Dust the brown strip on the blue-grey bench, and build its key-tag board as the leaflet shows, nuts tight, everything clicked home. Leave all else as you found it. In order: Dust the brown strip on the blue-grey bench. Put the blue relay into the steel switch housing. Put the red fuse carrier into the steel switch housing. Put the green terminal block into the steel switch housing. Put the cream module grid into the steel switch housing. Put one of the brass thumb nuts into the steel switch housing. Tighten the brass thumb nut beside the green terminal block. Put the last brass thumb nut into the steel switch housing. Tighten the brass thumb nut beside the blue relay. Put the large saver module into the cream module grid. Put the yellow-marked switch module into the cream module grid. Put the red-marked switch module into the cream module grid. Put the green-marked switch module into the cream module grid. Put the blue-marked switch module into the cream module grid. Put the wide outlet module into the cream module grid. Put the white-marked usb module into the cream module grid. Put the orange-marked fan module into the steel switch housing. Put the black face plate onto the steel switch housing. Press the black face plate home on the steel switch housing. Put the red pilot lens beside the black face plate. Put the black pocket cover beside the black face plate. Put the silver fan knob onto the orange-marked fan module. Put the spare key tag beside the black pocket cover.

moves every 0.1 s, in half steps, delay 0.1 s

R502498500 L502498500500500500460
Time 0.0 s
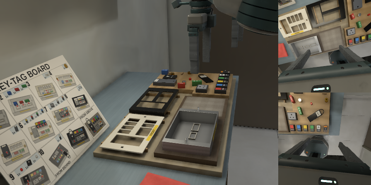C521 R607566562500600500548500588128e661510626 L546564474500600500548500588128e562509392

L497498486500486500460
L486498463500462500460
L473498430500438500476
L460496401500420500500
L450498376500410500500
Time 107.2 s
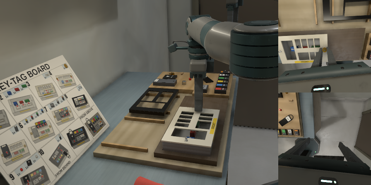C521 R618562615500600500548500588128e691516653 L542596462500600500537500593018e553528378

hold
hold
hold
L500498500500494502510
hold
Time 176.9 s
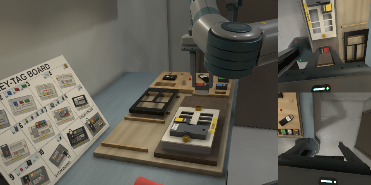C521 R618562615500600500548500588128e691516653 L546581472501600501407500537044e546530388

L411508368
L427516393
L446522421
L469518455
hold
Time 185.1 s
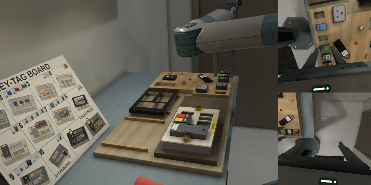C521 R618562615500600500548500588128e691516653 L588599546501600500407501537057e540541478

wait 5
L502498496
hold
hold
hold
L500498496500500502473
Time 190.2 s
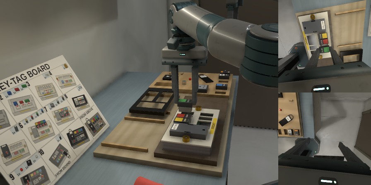C521 R618562615500600500548500588128e691516653 L530585452500600500407501537045e557529372

L504536502
L504534500
L502524500
L502512498
hold
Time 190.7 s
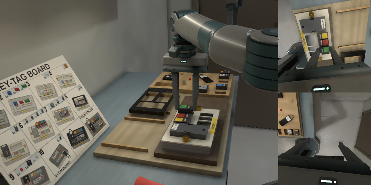C521 R618562614500600500548500588128e691516653 L530591452500600500407500536045e557531372

hold
hold
L502510500
L502520500
L502532500
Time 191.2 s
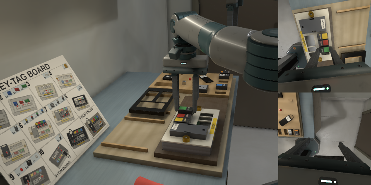C521 R618562615500600500548500588128e691516653 L530592452500600501407499536045e558531372

L502536500e500506500
L502530500e498500502
L502522500e500502500
L502508500
L502500500
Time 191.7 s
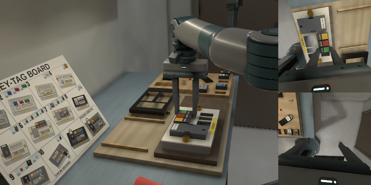C521 R619562615500600500548500588128e691516653 L530595452500600500407500536044e557532372

L502498500
hold
hold
hold
hold
L502498500500500500510
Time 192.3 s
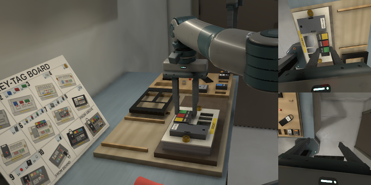C521 R618562615500600500548500588128e691516653 L530595452500600500407500536044e558532372

L502498500500500500506
hold
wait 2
L502498500
hold
hold
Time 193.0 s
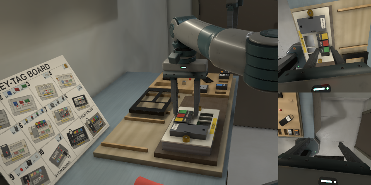C521 R618562615500600500548500588128e691516653 L530595452500600500407500536050e558532372

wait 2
L502476500
L505458506
L521450530
L542460560
L565474592
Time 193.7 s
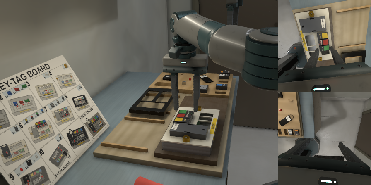C521 R618562614500600500548500588128e691516653 L530590453500600500407500536050e557531373

L580486615500500500507e435498593
L589492626e429498614
L591496630e429500630
L593496629e432504641
L593498631e439502651
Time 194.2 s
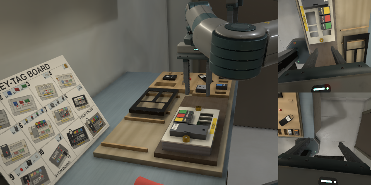C521 R618562615500600500548500588128e691516653 L545587475500600500407500536057e545530391

L593498631e444500660
L593498631
L593502629
L591502630
L586506622
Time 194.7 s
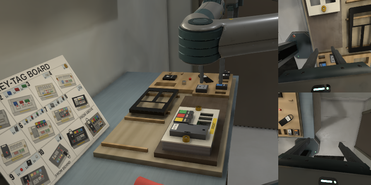C521 R618562615500600500548500588128e691517653 L564587502500600500407500536057e534530423

L577514609
L560522582
L544526558
L525522532
hold
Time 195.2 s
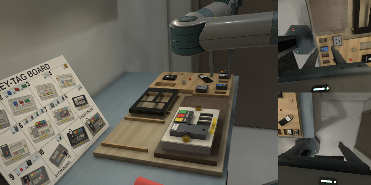C521 R618562615500600500548500588128e691517653 L578590523500600500407500536057e533533452

hold
hold
hold
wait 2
L500498496
hold
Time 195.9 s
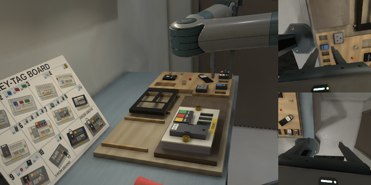C521 R618562615500600500548500588128e691517653 L579592525500600500407500536057e533534454

hold
hold
L502522496500502500500
L504542496
L504558496
L502554496
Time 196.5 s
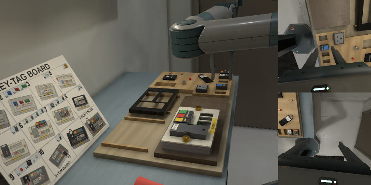C521 R619562615500600500548500588128e691517653 L579595524500600500407500537057e533536454

L502538498
hold
hold
hold
hold
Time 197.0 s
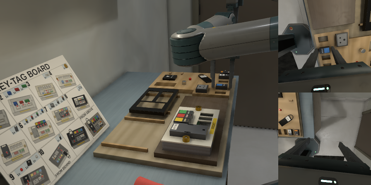C521 R618562615500600500548500588128e691517653 L580602524500600500407500537057e534541453

L502498496500502500473
hold
hold
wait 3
L500462498
L497424494
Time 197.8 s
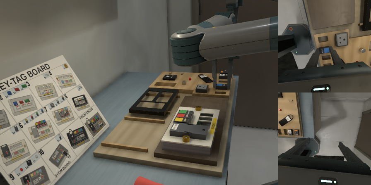C521 R618562615500600500548500588128e691517653 L580602524500600500407500537044e534541453

L481394472
L462394443
L436416406500498500500
L418444380
L406470363e512486320
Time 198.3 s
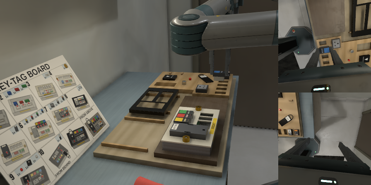C521 R619562615500600500548500588128e691517653 L573584515500600501407500537044e532530445

L401486355e528494312
L401494353
L401498355
L399500355
L399500357
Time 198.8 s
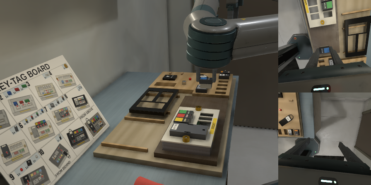C521 R618562615500600500548500588128e691517653 L553582487501600501407500537044e538529407

L404504363
L413508372
L431516396
L448520423e540498440
L472518457e521500472
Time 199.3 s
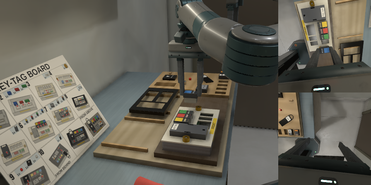C521 R618562614500600500548500588128e691517653 L535583461501600501407500537044e551531380

L486510479
hold
hold
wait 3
L502496502
L502496504
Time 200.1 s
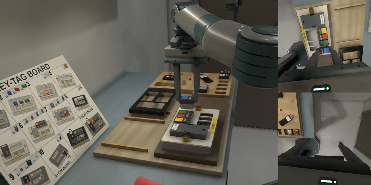C521 R618562615500600500548500588128e691517653 L532586457500600500407500537044e554531376

hold
hold
hold
hold
L504512500500498500500
L504526500
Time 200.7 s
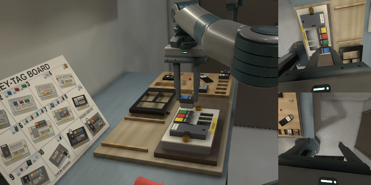C521 R618562615500600500548500588128e691517653 L532585458500600500407500537044e554531376

L504536500
L502536500
hold
L502512500
hold
